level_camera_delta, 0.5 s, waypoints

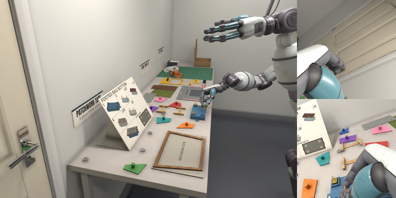R 365 551 1310, -38 65 -65, -82 9 57, 0, tips 21 48 153, 24 69 155, 9 54 88. L 240 47 828, -86 9 50, 47 -19 86, 119, tips 21 14 152, 30 -130 154, 6 -130 154. Base. Camera 636, 0 36 93, 100 1 0

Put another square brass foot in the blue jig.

R505508494500501500501t500503499i500497500m500500501 L500501500500501500500t500500500i500500500m500500500 B501500500
